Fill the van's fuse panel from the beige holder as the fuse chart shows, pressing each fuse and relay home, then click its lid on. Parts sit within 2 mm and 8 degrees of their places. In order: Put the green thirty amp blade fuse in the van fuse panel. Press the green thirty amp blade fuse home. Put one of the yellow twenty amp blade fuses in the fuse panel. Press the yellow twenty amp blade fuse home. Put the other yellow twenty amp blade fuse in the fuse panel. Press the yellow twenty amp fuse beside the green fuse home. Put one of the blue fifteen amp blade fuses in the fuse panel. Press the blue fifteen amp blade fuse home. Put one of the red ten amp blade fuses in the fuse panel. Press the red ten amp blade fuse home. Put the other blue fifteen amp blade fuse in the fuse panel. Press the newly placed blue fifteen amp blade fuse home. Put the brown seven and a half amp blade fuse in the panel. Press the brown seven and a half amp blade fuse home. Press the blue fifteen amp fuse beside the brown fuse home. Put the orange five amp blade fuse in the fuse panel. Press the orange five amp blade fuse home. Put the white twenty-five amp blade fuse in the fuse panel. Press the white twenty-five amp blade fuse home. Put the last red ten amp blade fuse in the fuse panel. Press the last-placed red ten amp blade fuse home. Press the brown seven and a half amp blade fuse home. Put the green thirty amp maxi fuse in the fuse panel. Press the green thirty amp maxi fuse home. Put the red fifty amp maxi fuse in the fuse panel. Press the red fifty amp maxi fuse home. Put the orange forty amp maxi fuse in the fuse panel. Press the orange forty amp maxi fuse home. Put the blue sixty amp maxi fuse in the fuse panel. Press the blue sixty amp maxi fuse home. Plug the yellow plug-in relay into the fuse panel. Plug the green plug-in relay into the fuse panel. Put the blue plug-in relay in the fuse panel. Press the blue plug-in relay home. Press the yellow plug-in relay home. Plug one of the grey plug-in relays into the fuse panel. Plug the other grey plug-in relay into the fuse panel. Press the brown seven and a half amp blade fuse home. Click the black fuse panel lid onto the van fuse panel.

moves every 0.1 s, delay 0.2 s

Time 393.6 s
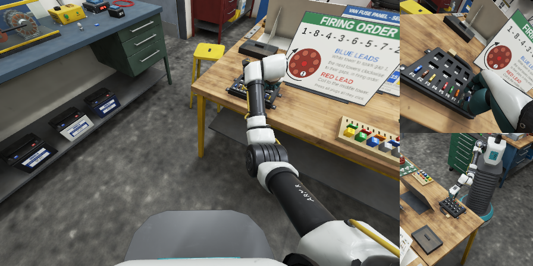C554 R570618395502600504554496584015t515525625i515567624m506543575r490540566l478539560e543600299

R525471485
R538476480
R545483476t501502500
R548489474499500500500
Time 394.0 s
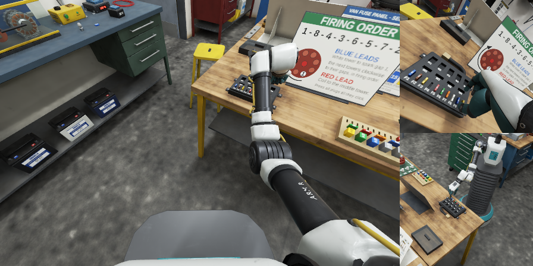C554 R577606391502600504554495584016t515524625i515568625m506543575r490540566l478539560e550598300

R549491473499501500500
R548492474t500501500
R548494474
R548495474499500500500
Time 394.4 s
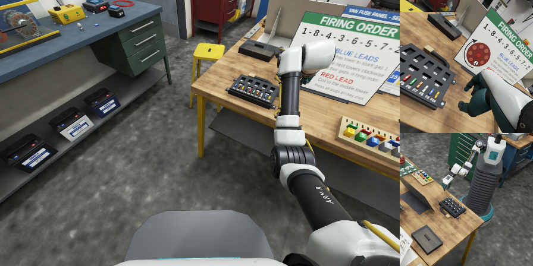C554 R596602382502600504555496584015t515525625i515568625m506543575r490540566l478539560e567599294

R549496474499501501500
R548496474
R549497474499501500500
R548498474499501500500
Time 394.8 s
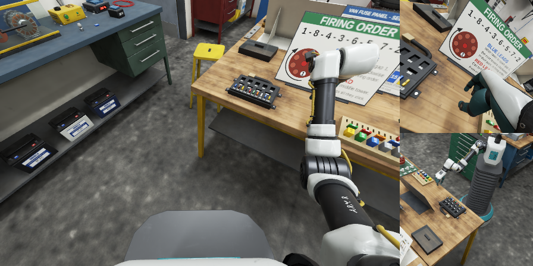C554 R613601373502600503555497583015t515526625i515568625m506543575r490540566l478539560e580598287

R549499474
R549500473
R549501473499501501500
R548501473
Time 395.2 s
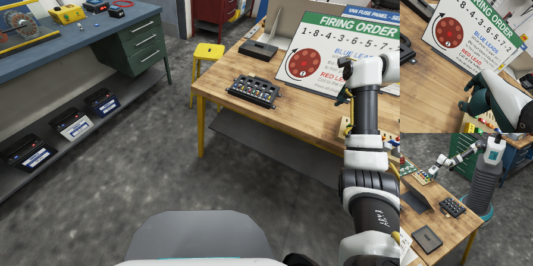C554 R635601362501600502556498583015t515526625i515568625m506543575r490540566l478539560e601592272

R548502474
R548503474
R548504474500501500500
R547506474
